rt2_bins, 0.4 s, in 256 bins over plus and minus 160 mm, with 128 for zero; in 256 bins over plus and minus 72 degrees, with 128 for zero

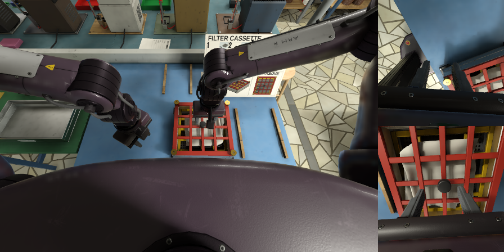R 392 -67 131, 1 0 -100, -4 100 0, 60. L 292 171 181, 0 0 -100, 87 -48 0, 40. Base. Camera 117 2 669, 42 0 -91, 1 -100 0

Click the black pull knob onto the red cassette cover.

0 113 74 166 128 128 128 116 128 128 128 128 128 128 162 128 128 128
